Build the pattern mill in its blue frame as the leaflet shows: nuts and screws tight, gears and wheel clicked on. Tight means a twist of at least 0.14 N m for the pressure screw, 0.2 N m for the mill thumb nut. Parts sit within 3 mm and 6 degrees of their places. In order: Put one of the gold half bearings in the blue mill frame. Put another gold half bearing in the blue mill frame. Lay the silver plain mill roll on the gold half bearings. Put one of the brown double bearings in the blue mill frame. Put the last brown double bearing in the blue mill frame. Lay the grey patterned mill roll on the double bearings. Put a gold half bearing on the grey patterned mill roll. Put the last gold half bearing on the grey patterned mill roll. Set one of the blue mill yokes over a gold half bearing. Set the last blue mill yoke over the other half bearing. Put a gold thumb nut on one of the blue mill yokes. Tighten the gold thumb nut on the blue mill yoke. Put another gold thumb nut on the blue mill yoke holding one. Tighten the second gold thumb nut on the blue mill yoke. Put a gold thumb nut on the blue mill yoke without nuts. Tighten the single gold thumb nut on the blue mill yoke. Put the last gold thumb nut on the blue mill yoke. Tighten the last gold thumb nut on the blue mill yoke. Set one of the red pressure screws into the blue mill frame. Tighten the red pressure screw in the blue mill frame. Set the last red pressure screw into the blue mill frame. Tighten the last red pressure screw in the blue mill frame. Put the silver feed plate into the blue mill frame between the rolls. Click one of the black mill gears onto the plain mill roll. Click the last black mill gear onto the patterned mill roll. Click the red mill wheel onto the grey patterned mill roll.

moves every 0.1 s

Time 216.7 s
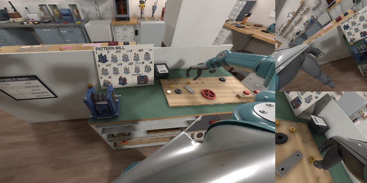C547 R603612386499600500442500582036t515522624i524573625m506572625e614541301 L406515275500600500550500413096t515512623i521394624m504394625e379512214 E470548

R500507500
hold
hold
hold
hold
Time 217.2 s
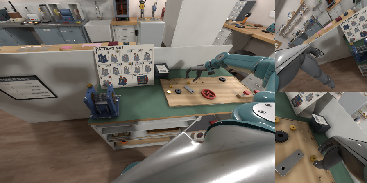C547 R603614386500600500442500582036t515522624i524573625m506572625e614542302 L406515275500600500550500413096t515512623i521394624m504394625e379512214 E470548

R500509500
R499518500
R499521500
R499518500
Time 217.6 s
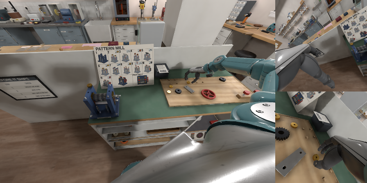C547 R603620386500600500442500582036t515522624i524573625m506572625e612544303 L406515275500600500550500413096t515512623i521394624m504394625e379512214 E470548

R500513500500500499500
R499509500
R500504500
hold
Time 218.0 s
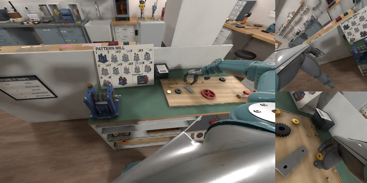C547 R603624386500600500442500582036t515522624i524573625m506572625e611545304 L406515275500600500550500413096t515512623i521394624m504394625e379512214 E470548

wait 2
Rt500502500i500497500m500497500
Rt500504500i500495500m500495500
Rt500504500i500495500m500495500
Rt500504500i500495500m500495500
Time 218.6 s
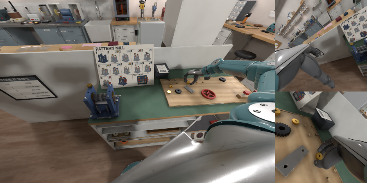C547 R603624386501600500442500582028t515525624i524568625m506568625e611545304 L406515275500600500550500413096t515512623i521394624m504394625e379512214 E470548

Rt500503500i500495500m500495500
Rt500503500i500495500m500495500
Rt500504500i500495500m500494500
Rt500499500i500495500m500500499
